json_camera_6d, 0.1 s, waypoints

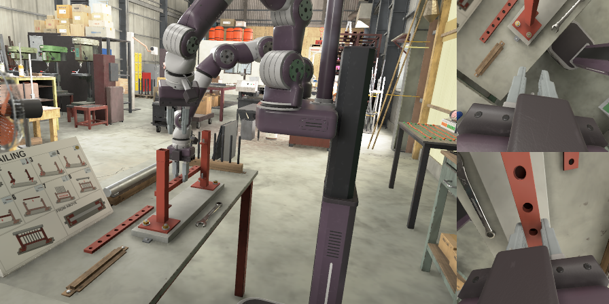R -182 98 1272, -5 97 24, -95 -12 27, 28. L -133 -63 865, -13 83 55, 97 -2 25, 24. Base. Camera 527, 5 -97 -24
{"right": {"position": [-0.182, 0.098, 1.272], "rotation": [-0.295, 0.216, -0.931, -0.954, -0.121, 0.274], "gripper": 0.028}, "left": {"position": [-0.133, -0.063, 0.865], "rotation": [-0.218, -0.565, 0.796, 0.968, -0.019, 0.252], "gripper": 0.024}, "base": [0.000, 0.000, 0.000]}

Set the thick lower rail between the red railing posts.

{"right": {"position": [-0.173, 0.096, 1.268], "rotation": [-0.295, 0.216, -0.931, -0.954, -0.121, 0.274], "gripper": 0.018}, "left": {"position": [-0.132, -0.063, 0.865], "rotation": [-0.217, -0.565, 0.796, 0.967, -0.016, 0.252], "gripper": 0.024}, "base": [-0.001, 0.000, 0.000]}
